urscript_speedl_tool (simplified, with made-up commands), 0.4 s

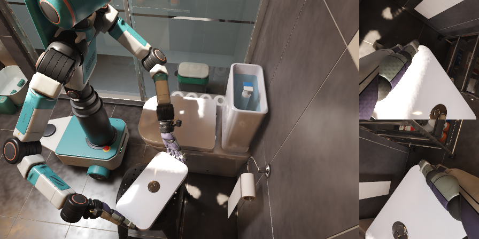R -172 940 304, 74 25 62, 22 79 -57, 27, tips 55 104 74, 27 140 92, 5 150 96, -17 142 92, -40 121 80. L -44 943 484, -29 28 -91, -55 -83 -8, 27, tips 56 -104 74, 27 -141 91, 4 -150 96, -18 -142 92, -40 -121 80. Camera 1508, 0 79 61, 100 -1 0

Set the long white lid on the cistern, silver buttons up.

right: speedl(in_tool([0.016, -0.013, 0.024, 0.00, 0.00, 0.00]), a=5)
right: rq_move(224)
right: set_thumb([0.000, 0.000, 0.000])
right: set_index([-0.001, -0.003, 0.001])
right: set_middle([-0.002, -0.002, 0.002])
right: set_ring([-0.002, -0.004, 0.002])
right: set_little([0.000, -0.002, 0.003])
left: speedl(in_tool([0.020, -0.001, -0.028, 0.00, 0.00, 0.00]), a=5)
left: rq_move(223)
left: set_thumb([0.000, 0.000, 0.000])
left: set_index([0.002, 0.003, 0.003])
left: set_middle([0.000, 0.000, 0.000])
left: set_ring([0.000, 0.000, 0.000])
left: set_little([0.001, 0.003, 0.002])
